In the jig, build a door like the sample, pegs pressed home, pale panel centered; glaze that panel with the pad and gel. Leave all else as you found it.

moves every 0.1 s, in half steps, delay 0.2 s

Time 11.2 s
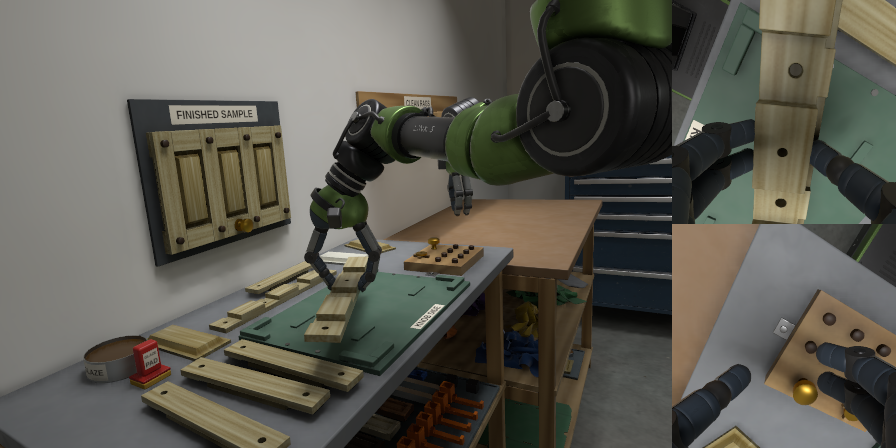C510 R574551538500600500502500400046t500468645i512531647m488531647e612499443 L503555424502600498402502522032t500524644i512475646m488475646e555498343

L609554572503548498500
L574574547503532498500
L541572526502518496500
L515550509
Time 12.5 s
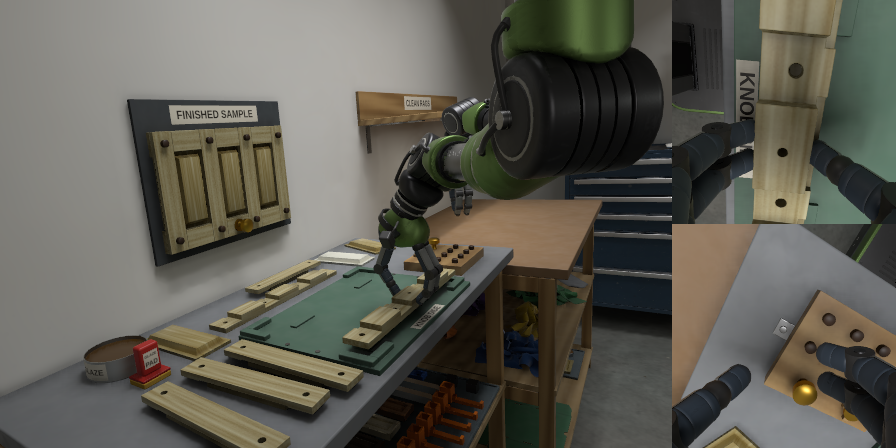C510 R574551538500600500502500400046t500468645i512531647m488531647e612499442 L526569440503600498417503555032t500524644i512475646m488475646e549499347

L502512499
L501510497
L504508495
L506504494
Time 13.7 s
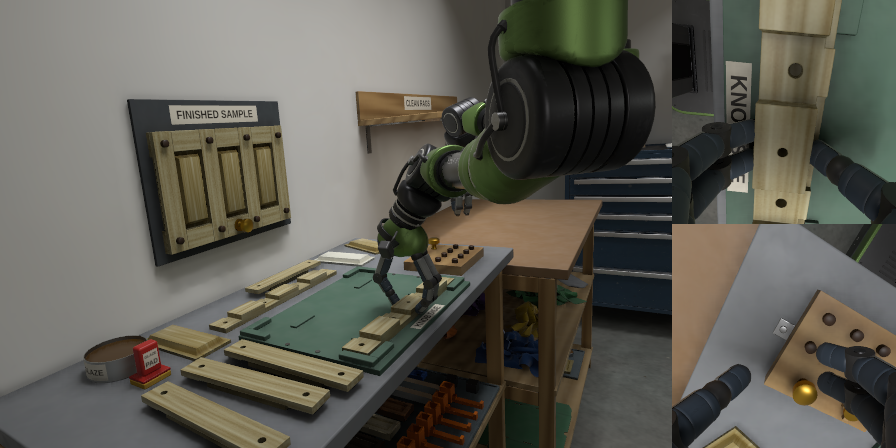C510 R574551538500600500502500400046t500468645i512531647m488531647e612499442 L526574440503600497417504555032t500524644i512475646m488475646e549499349

R478492485500494500500 Lt500483494i500516495m500516495
R450486471500488500500 Lt500501500i500501500m500501500
R412492450500478500500 Lt500502500i500499500m500499500
R384504437498470501500 L501500497t500502500i500497500m500497500
R368514426498466501500 Lt500502500i500497500m500497500
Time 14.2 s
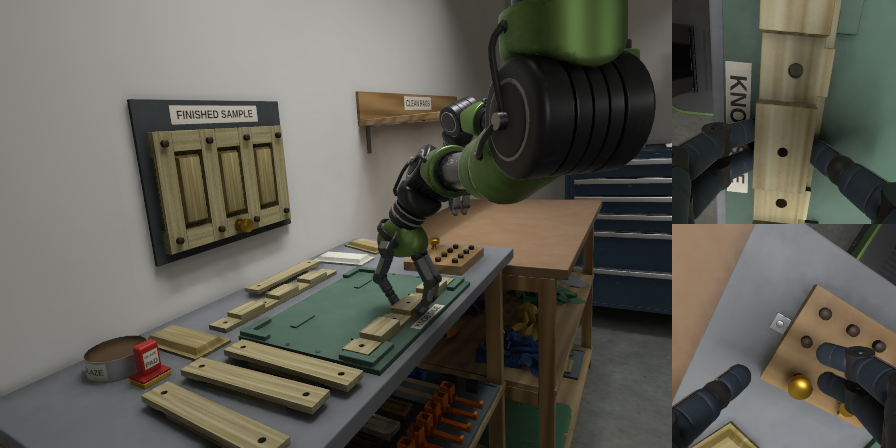C510 R569550535500600500506500400046t500468645i512531647m488531647e613499443 L526574440503600497417504555035t500526644i512474647m488474647e549499349

R360518425498464501500 L501496497
R359520423498464501500 L502478499
R360520422498464501500 L497458492500494500500t500501500
R360520422498464501500 L475444466499472498500t500502501
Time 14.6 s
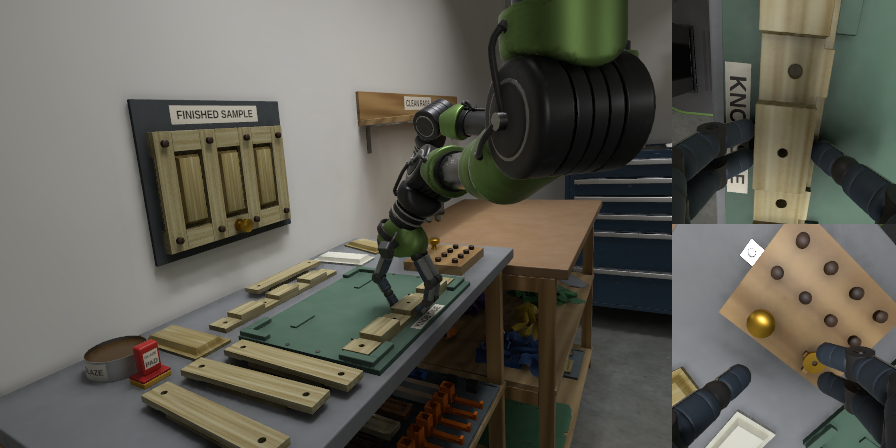C510 R549552525501600500524499403046t500468645i512531647m488531647e612499445 L526574440503600497417504555039t500528644i512471647m488471647e549499349

R360520422498464501500 L446442433498444497500t500502501
R357520421498464501500 L420454404497418495500t500502501m500499500
R357520421498464501500 L406470387498402494500
R358520423498464501500 L399484380498396494500t500501500
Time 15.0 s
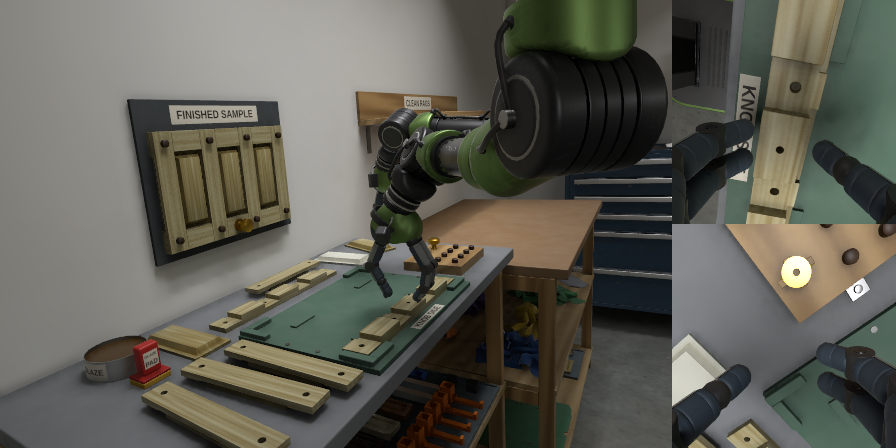C510 R525556512502600499544499410046t500468645i512531647m488531647e605499451 L522566436504600497410505543042t500529645i512471647m488471647e550499345

R358520423497464502500 L398488378499394496500
R360518425497464502500 L398488378499394496500
R361518424498464501500 L400488377501392494500
R362520425498466501500 L400488377501392494500
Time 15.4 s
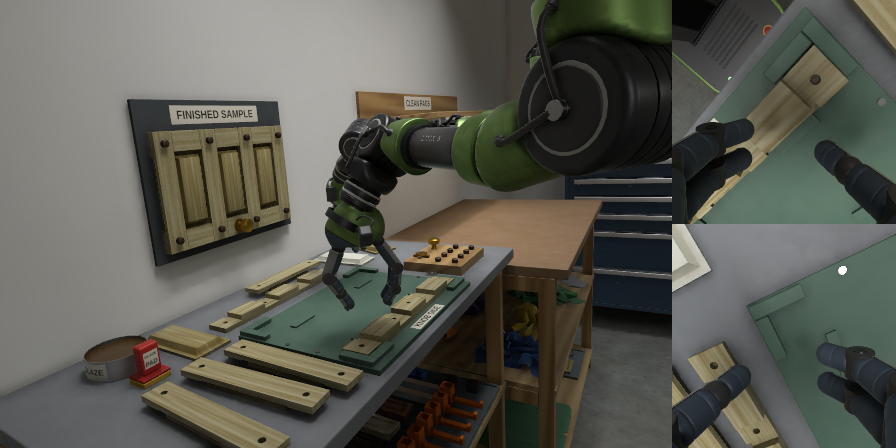C510 R497560496502600499565498424046t500468645i512531647m488531647e586496456 L503561414510599502403510477043t500531645i512471647m488470647e557498342

R369522428498468501500 L400490377502394496500
R392526442498474501500 L400490377502394496500
R425528458498480501500 L400490377503394498500
R460522479 L400488377504394499500
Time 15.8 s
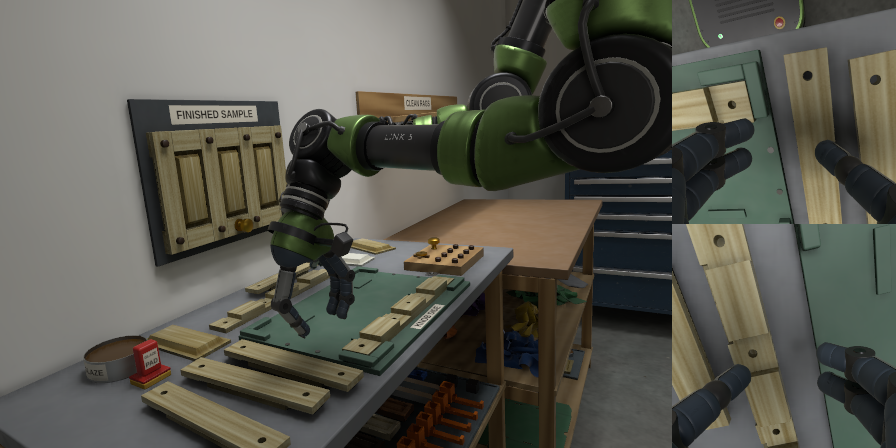C510 R475563485503600499577497437046t500468645i512531647m488531647e571491457 L488559395510599510431514429043t500531645i512471647m488470647e560498346

L401486378504394499500
L404486379506394501500
L407486384504398502500
R503498501 L421490401503414501500
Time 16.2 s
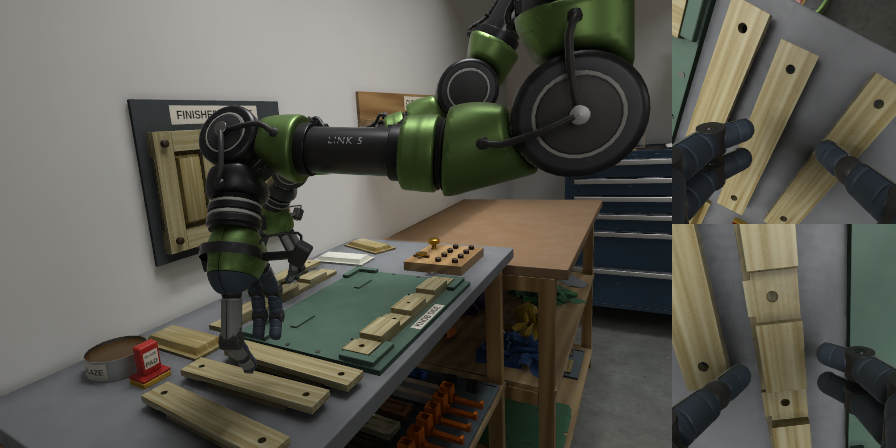C510 R465568480503600498583496444046t500468645i512531647m488531647e560485457 L468557372502598519495519402043t500531645i512471647m488470647e549499356

L441492424501436502500
L466494455500462500500
hold
hold
